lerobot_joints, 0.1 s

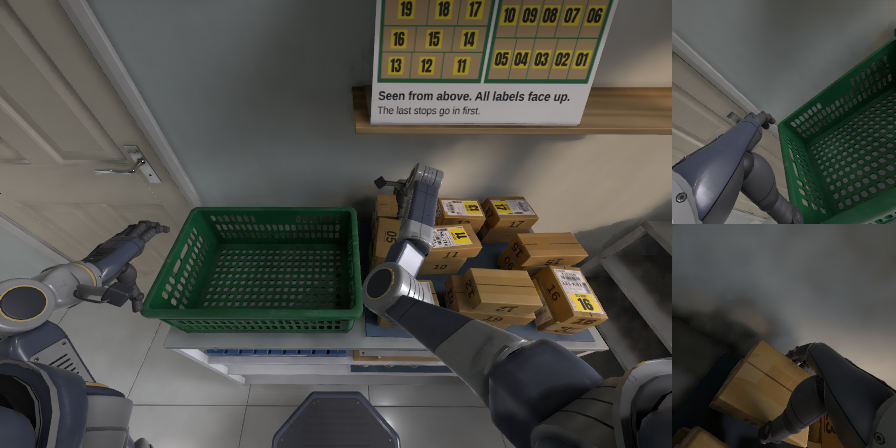R joints -22 55 54 54 -32 -57 -17, 689 -207 151, -1 0 -100, 100 -8 -1, 96, tips 17 -13 122, 21 105 124, 4 103 125, -13 103 121, -28 106 101. L joints 102 21 -54 125 49 -88 -22, 382 387 281, 25 0 -97, -97 0 -25, 96, tips 15 37 106, 21 -130 107, 4 -130 108, -13 -131 104, -31 -125 83. Torso joints 653. Base. Head 0 50. Camera 110 1 750, 64 0 -77, 0 -100 0
{"right_j1.pos": -22.2, "right_j2.pos": 55.0, "right_j3.pos": 54.4, "right_j4.pos": 53.7, "right_j5.pos": -31.7, "right_j6.pos": -57.2, "right_j7.pos": -16.9, "right_grip.pos": 100, "right_thumb_x.pos": 16.6, "right_thumb_y.pos": -12.6, "right_thumb_z.pos": 122.3, "right_index_x.pos": 20.9, "right_index_y.pos": 104.6, "right_index_z.pos": 123.9, "right_middle_x.pos": 3.7, "right_middle_y.pos": 102.9, "right_middle_z.pos": 125.1, "right_ring_x.pos": -12.6, "right_ring_y.pos": 102.5, "right_ring_z.pos": 121.1, "right_little_x.pos": -28.1, "right_little_y.pos": 105.7, "right_little_z.pos": 101.3, "left_j1.pos": 101.7, "left_j2.pos": 21.4, "left_j3.pos": -54.1, "left_j4.pos": 124.6, "left_j5.pos": 48.9, "left_j6.pos": -88.1, "left_j7.pos": -21.8, "left_grip.pos": 100, "left_thumb_x.pos": 14.8, "left_thumb_y.pos": 36.5, "left_thumb_z.pos": 106.1, "left_index_x.pos": 21.1, "left_index_y.pos": -129.8, "left_index_z.pos": 106.6, "left_middle_x.pos": 3.9, "left_middle_y.pos": -130.2, "left_middle_z.pos": 108.1, "left_ring_x.pos": -12.7, "left_ring_y.pos": -130.9, "left_ring_z.pos": 104.3, "left_little_x.pos": -30.8, "left_little_y.pos": -125.5, "left_little_z.pos": 82.8, "t1.pos": 653.1, "forward.pos": 0.0, "left.pos": 0.0, "turn_left.pos": 0.0, "pan.pos": 0.0, "tilt.pos": 49.9}

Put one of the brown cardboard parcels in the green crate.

{"right_j1.pos": -22.7, "right_j2.pos": 55.0, "right_j3.pos": 54.4, "right_j4.pos": 55.1, "right_j5.pos": -31.3, "right_j6.pos": -57.5, "right_j7.pos": -17.3, "right_grip.pos": 90, "right_thumb_x.pos": 14.5, "right_thumb_y.pos": 9.1, "right_thumb_z.pos": 125.2, "right_index_x.pos": 20.9, "right_index_y.pos": 93.5, "right_index_z.pos": 126.7, "right_middle_x.pos": 3.9, "right_middle_y.pos": 92.1, "right_middle_z.pos": 125.5, "right_ring_x.pos": -12.1, "right_ring_y.pos": 95.6, "right_ring_z.pos": 122.2, "right_little_x.pos": -28.0, "right_little_y.pos": 105.7, "right_little_z.pos": 101.3, "left_j1.pos": 100.0, "left_j2.pos": 21.8, "left_j3.pos": -52.9, "left_j4.pos": 124.2, "left_j5.pos": 49.7, "left_j6.pos": -88.9, "left_j7.pos": -20.1, "left_grip.pos": 100, "left_thumb_x.pos": 14.8, "left_thumb_y.pos": 29.0, "left_thumb_z.pos": 112.6, "left_index_x.pos": 21.1, "left_index_y.pos": -121.8, "left_index_z.pos": 113.6, "left_middle_x.pos": 3.9, "left_middle_y.pos": -122.2, "left_middle_z.pos": 115.1, "left_ring_x.pos": -12.7, "left_ring_y.pos": -122.9, "left_ring_z.pos": 111.3, "left_little_x.pos": -28.8, "left_little_y.pos": -118.5, "left_little_z.pos": 90.8, "t1.pos": 652.3, "forward.pos": -0.2, "left.pos": 0.0, "turn_left.pos": 0.0, "pan.pos": 0.0, "tilt.pos": 49.9}
